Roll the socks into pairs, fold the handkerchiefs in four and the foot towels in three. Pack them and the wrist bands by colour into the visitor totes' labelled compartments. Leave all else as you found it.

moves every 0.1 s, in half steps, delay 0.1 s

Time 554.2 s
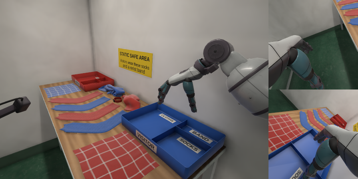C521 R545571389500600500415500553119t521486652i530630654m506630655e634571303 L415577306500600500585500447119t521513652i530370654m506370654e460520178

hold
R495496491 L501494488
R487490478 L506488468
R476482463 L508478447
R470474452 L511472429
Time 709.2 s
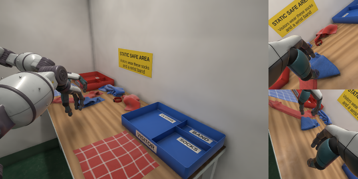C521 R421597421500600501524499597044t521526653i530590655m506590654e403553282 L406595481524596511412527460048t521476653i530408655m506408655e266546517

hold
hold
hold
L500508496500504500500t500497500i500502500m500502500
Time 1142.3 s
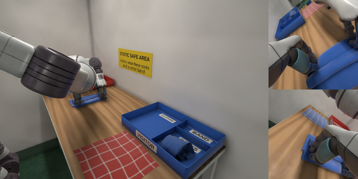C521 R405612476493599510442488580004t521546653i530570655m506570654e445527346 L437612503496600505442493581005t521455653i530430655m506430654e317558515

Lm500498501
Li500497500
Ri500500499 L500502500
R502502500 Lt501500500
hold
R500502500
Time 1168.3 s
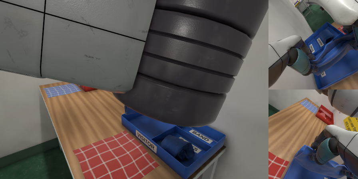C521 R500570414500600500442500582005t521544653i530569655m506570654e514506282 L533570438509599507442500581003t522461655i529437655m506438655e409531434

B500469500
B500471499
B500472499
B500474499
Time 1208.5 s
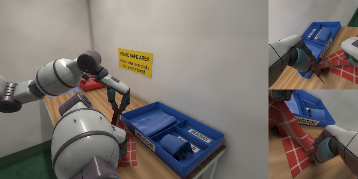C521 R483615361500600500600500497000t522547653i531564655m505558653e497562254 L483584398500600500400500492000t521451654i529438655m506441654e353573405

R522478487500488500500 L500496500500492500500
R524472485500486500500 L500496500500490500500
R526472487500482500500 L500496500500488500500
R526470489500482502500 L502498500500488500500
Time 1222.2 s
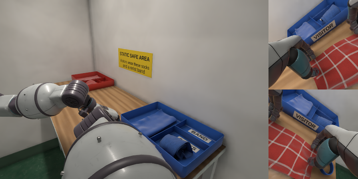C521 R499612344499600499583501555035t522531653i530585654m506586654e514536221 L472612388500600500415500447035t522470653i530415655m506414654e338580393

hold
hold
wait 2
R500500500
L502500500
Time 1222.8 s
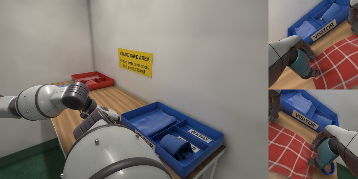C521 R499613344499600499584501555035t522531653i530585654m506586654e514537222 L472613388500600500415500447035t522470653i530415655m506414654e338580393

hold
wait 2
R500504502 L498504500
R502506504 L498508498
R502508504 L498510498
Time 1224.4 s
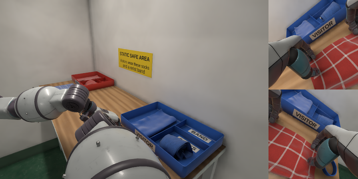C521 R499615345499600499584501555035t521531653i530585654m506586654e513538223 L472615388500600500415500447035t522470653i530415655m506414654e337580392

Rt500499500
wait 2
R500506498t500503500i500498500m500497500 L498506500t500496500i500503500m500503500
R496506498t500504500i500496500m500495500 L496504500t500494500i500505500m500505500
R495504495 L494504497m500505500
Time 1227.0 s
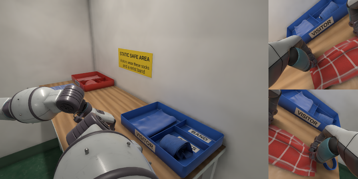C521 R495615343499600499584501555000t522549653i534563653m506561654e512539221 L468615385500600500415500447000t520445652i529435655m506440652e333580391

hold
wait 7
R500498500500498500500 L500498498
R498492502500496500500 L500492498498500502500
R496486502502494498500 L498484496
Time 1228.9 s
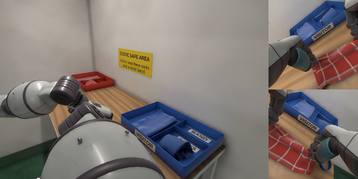C521 R492605342500600500579500561000t521549653i532563654m506561654e514535218 L465605383500600499415499447000t520445652i529435655m506440653e333580392

R496488498500498500500 L496490498
L496496498t501492496i500507497m499499500
R498498500 Lt501495498i500505498m500499501
L500500500t501500500i500501500m500497502
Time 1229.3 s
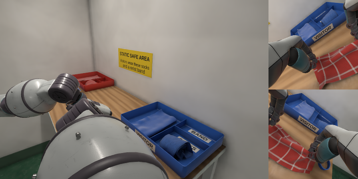C521 R491603342500600500579500562000t521549653i532563654m506561654e514534218 L465603382499600499415499447000t520447652i531435655m505438653e333580392

hold
Lt500500499
hold
Lm500500499
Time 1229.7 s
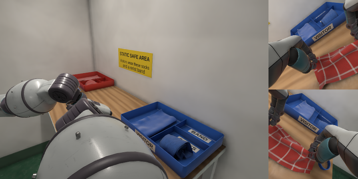C521 R491603342500600500579500562000t521549653i532563654m506561654e514534218 L465603382499600499415499447000t520448651i531435655m505435655e334579392

Lt501499500
Lm500501500
Lt501498500
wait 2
R500496498 Lt501504500i500496500m500495500
R500488498 L498498500500502500500t501516501i501481502m500484500
R498482498 L498494500500506500500t501524501i500479501m500480500
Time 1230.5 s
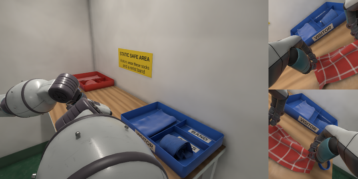C521 R491602341500600500579500562000t521549653i532563654m506561654e514534218 L465603382499600499415499447004t520454652i531429656m505430654e333579393

R498478498 L498494502500508500500t500521501i500481500m501486500
R498476496500498500500 L498494504500508500500t500512500i499490499m500489500
R498474496 L498494502500508500500i499496499
R497474496498498500500 L500492500500508498500m500496500
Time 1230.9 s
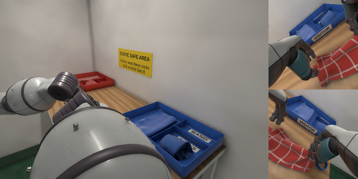C521 R491597341500600500578500562000t521549653i532563654m506561654e515532217 L464602383499600500412499452042t521474653i530410655m505412654e333578395

R498476496 L498494502500508500500
R498474496e508484501 L498494502500508500500t501499501
R498474496500498500500e508484499 L498494502500510500500
R498474498e506486499 L498494502500510500500t501499500
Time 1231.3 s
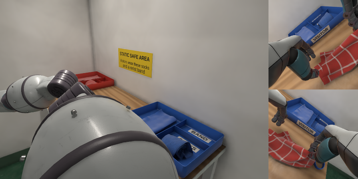C521 R490591340500600500577500563000t521549653i532563654m506561654e516529217 L464600383500600500409500458043t521474654i530410655m506411654e332576398

R497476496e504490498 L498496502500508500500
R498474498e506488499 L498492502500506498500
R498480498500498500500 L496496502500506500500
R498484498 L498496502500506500500
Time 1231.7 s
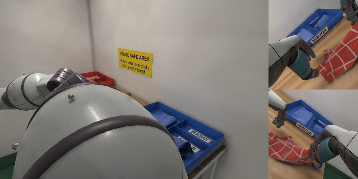C521 R490587339500600500577500564000t521549653i532564654m506561654e517527216 L463599383500600500407500463042t521473653i530410655m506411654e330574400

R498488498
L500498500500502500500
R500498500
hold
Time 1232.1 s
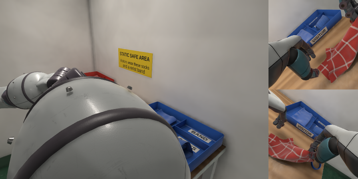C521 R490585339500600500577500564000t521549653i532564654m506561654e518526216 L463599383500600501406500465042t521473653i530410655m506411654e330573401

hold
hold
hold
hold
R502500500
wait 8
L507502495498504500500
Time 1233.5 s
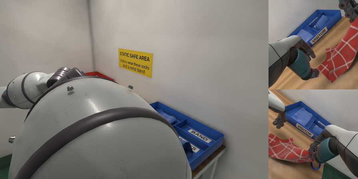C521 R490585339500600500577500564000t521549653i532564654m506561654e518526216 L463599383500600501406500465042t521473653i530410655m506411654e330573401

L516506488498508500500
L522508483500512500500
L526508481500514500500
R500502502 L529508477500516500500
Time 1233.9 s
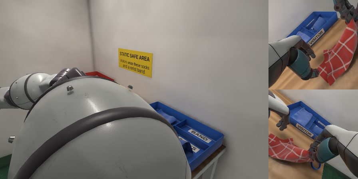C521 R490585339500600500577500564000t521549653i532564654m506561654e518526216 L467600380500600500404500472042t521473653i530410655m506411654e334574401

L529510477500518500500
L529510475498518500500
L529510475498516500500
R500502500 L529512477500516500500
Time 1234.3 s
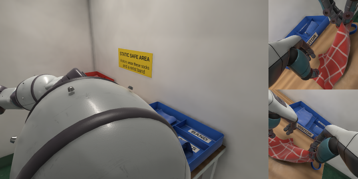C521 R490585339500600500577500564000t521549653i532564654m506561654e518526216 L474602375500600500401499484042t521473653i530410655m506411654e341575402

L525518479500518500500
L522526485498516500500
L520532486498514500500
L511534491500510500500
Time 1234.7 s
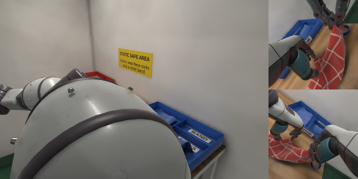C521 R490586339500600500577500564000t521549653i532564654m506561654e518526216 L478607371499600500400499496042t521473653i530410655m506411654e345575402

R498502500 L507530495
L502528498
L500522498
hold
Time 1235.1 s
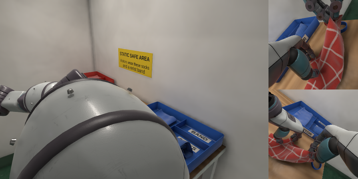C521 R489586339500600500577500564000t521549653i532564654m506561654e517527216 L479613371499600500400499498042t521473653i530410655m506411654e345576401

hold
L500500502
hold
hold
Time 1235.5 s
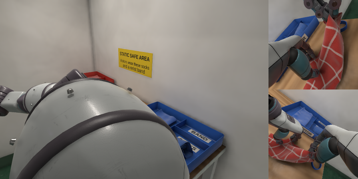C521 R490586339500600500577500564000t521549653i532564654m506561654e517527216 L479613371499600500400499498042t521473653i530410655m506411654e344576401

L500502500
L498504500
L498506500
L498506500
L498504500
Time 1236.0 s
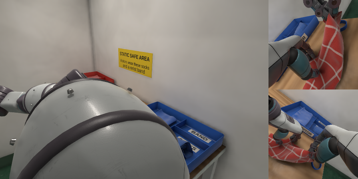C521 R490586339500600500577500564000t521549653i532564654m506561654e517527216 L479614371499600500400499498042t521473653i530410655m506411654e344576401

hold
L500500500
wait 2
L500502500
L500504500
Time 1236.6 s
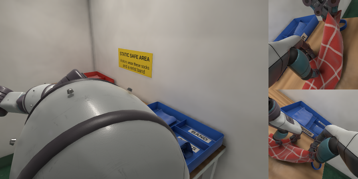C521 R490586339500600500577500564000t521549653i532564654m506561654e517527216 L479615371499600500400499498042t521473653i530410655m506411654e344576401

L500506500
L500506500
hold
hold
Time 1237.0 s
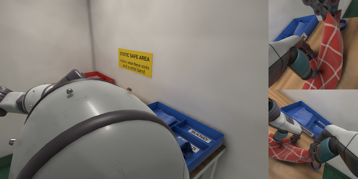C521 R489586339500600500577500564000t521549653i532564654m506561654e517527216 L479615371500600500400500498042t521473653i530411655m506411654e343576400

L500506500
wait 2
L498506500t500497500i500504500m500504500
L496506500t500495500i500505500m500505500
L492504499m500505500
L492506499t500496500i500506500m500505500
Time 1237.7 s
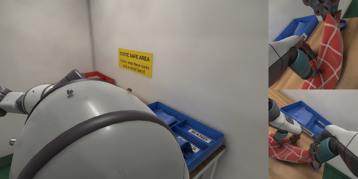C521 R490586339500600500577500564000t521549653i532564654m506561654e517527216 L478615371500600500400500498034t522469653i530413655m506416654e343576400

L492506501t500496500i500506500m500505500
L492504501i500506500m500505500
L492506501t500496500i500507499m500505500
L492506499t500496500i500507499m500505500
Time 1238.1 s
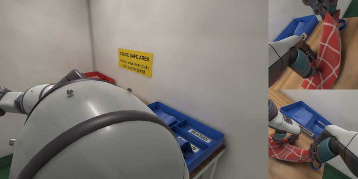C521 R489586339500600500577500564000t521549653i532564654m506561654e517527216 L477615371500600500400500498025t522465653i530419655m506422655e341576401

L492506499t500496500i500506500m500505500
L492504499t500496500i500505500m500505500
L492506501t500496500i500505500m500505500
L492506501t500496500i500506500m500505500
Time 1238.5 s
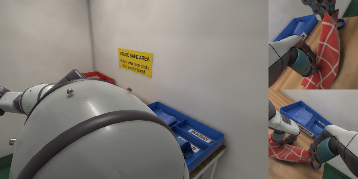C521 R490586339500600500577500564000t521549653i532564654m506561654e517527216 L476615371500600500400500498013t522460653i530426655m506428655e340575401

L492506501t500496500i500506500m500505500
L492508501t499496500i500506500m500505500
L490508501t499496500i500507499m500506500
L490506499t500495500i500507499m500506500
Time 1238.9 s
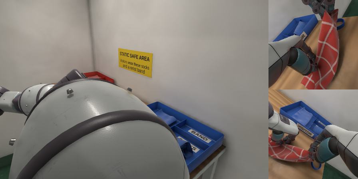C521 R490586339500600500577500564000t521549653i532564654m506561654e517527216 L475615371500600500400500498003t521456653i530431655m506434655e339575401

L492506499t500495500i500507499m500505499
Lt500494500i500507499
Lt501492498i500507498m500504499
Lt502479492i499515494m501508496
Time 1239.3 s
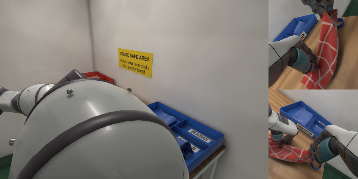C521 R489586339500600500577500564000t521549653i532564654m506561654e517527216 L474615371499600500400499498000t521455654i530435656m505438655e339575401

Lt503467486i498522490m501512494
Lt504464485i498524489m501512493
L498506500
hold
Lm503509495
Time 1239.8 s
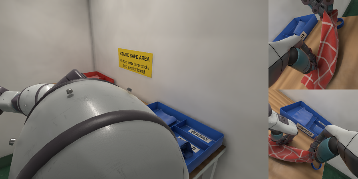C521 R489586339500600500577500564000t521549653i532564654m506561654e517527216 L474615371499600500400499498000t521453654i530435655m504440654e338575401

L500506502
Lm502510495
hold
hold
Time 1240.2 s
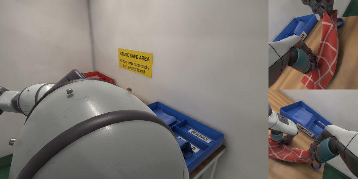C521 R489586339500600500577500564000t521549653i532564654m506561654e517527216 L474615371499600500400499498000t521453654i530435655m506440654e339575401

hold
hold
hold
hold
hold
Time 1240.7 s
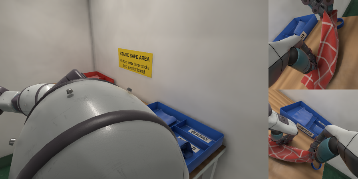C521 R489586339500600500577500564000t521549653i532564654m506561654e517527216 L474615371499600500400499498000t521453654i530435655m505440654e339575401

R502498502 L498498502500498500500
L496488503498494500500
R502498502 L493476507500490498500
R502496502 L491468507500488498500
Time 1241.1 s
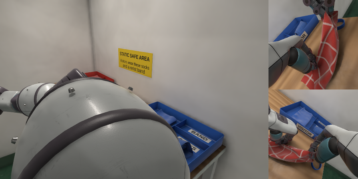C521 R490586339500600500577500564000t521549653i532564654m506561654e518527216 L473612371500600500400500494000t521453654i530435655m505441654e338575401

L491464507500486500500
R500496500 L489466509500484502500
R502498502 L489466511500484500500
R502496502 L489468511500484500500
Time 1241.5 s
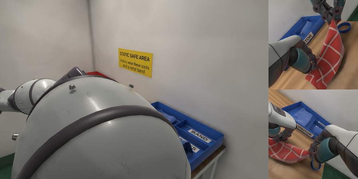C521 R490585340500600500577500564000t521549653i532564654m506561654e518526217 L471605373500600499401500483000t521453654i530435655m505441654e337576400

R502496502 L487470510500484500500
R502496502 L487470510502484500500
R502498502 L487470510502484502500
R502498502500498500500 L489468511500484502500
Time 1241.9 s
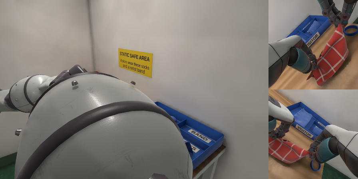C521 R490584340500600500577500564000t521549653i532564654m506561654e518526217 L468598375501600499404500472000t521452654i530435655m505442654e336576398

R502496500 L489466511500484502500
R502496500 L489466509500486500500
R502496502 L489464507502486500500
R502496502 L489464507502484502500
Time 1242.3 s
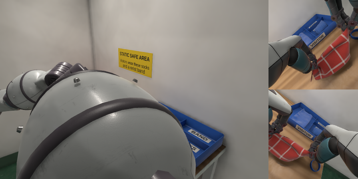C521 R491583341500600500576500565000t521549653i532564654m506561654e518525217 L466591378501600499408500462000t521452654i530435655m505442654e337577397

R502496502 L491466505500484502500
L493470505500488502500
L493476505502490500500
R500498502 L496482503
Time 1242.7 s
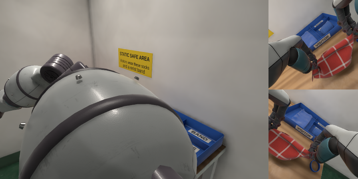C521 R491582341500600500576500565000t521549653i532564654m506561654e518525217 L464584379500600500412500453000t521452654i530435655m505441654e340578396

L498492502500496500500
hold
L500500500500500502500
hold
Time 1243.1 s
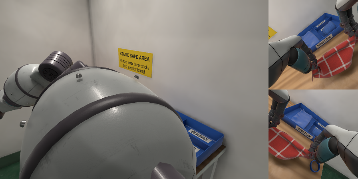C521 R491582341500600500576500565000t521549653i532564654m506561654e519525217 L463583379500600500412500452000t521452654i530435655m505441654e340578396

hold
hold
hold
hold
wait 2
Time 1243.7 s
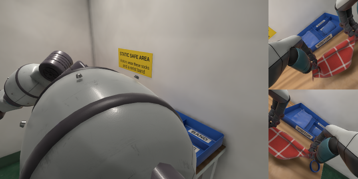C521 R491582341500600500576500565000t521549653i532564654m506561654e519525217 L464583379500600500412500452000t521452654i530435655m505441654e341578396

hold
hold
R502500500
R506492503 L504492502
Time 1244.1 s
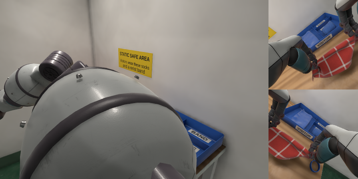C521 R491582341500600500576500565000t521549653i532564654m506561654e519525217 L464583379500600500412500452000t521452654i530435655m505441654e341578396

R509484505 L507484505
R513476510 L513476510500498500500
R515474510 L515472512e528494516
R517468512 L516466514
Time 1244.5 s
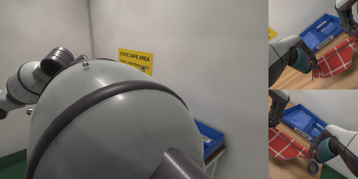C521 R494578343500600500576500565000t521549653i532564654m506561654e520523218 L466579380500600500413500451000t521452654i530435655m505441654e345578398

R519466512e512478514 L516464516
R520468515e512478514 L518466516500498500500
R522470515 L520468517
R522472517500502500500 L522470515
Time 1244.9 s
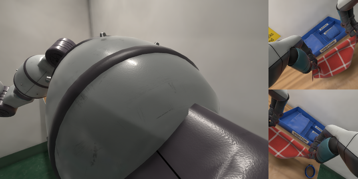C521 R498571345500600500576500565000t521549653i532564654m506561654e522519220 L469572384500600500413500450000t521452654i530435655m505441654e352576401

R524474517 L522472517500498500500
R526478519 L524476519
R528480520 L526478521
R530484520 L530482522
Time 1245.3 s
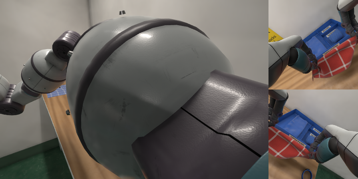C521 R503566349500600500577500564000t521549653i532564654m506561654e524517223 L475566387500600500414500450000t521452654i530435655m505441654e360575403

R532486522 L531486524
R532486522e506486513 L531486524500498500500
R530486522e506486513 L529486524
R528486520e506488513 L528488521
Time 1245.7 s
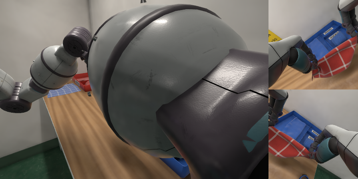C521 R510563354500600500577500564000t521549653i532564654m506561654e525515226 L481563392500600499414500449000t521452654i530435655m505441654e366572405

R524490517 L524492519
R518492514 L518492514
R515492510 L515492510502498498500
R507496505 L507496505
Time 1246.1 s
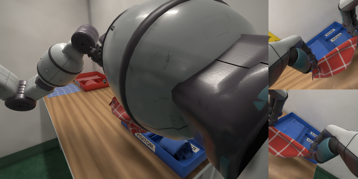C521 R514561357500600500577500564000t521549653i532564654m506561654e526514228 L485561396500600500414500448000t521452654i530435655m505441654e370571406

hold
hold
hold
hold
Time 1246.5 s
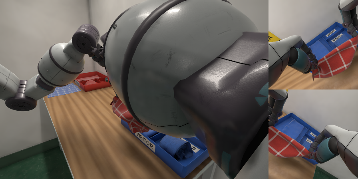C521 R514561357500600500577500564000t521549653i532564654m506561654e526514228 L486561396500600500415500448000t521452654i530435655m505441654e371571406

R502502500 L502500500
R502504500 L502500502
hold
hold
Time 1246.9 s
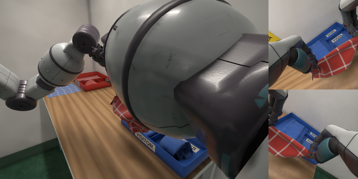C521 R514562357500600500577500564000t521549653i532564654m506561654e526514228 L486561396500600500415500448000t521452654i530435655m505441654e371571406

hold
hold
hold
hold
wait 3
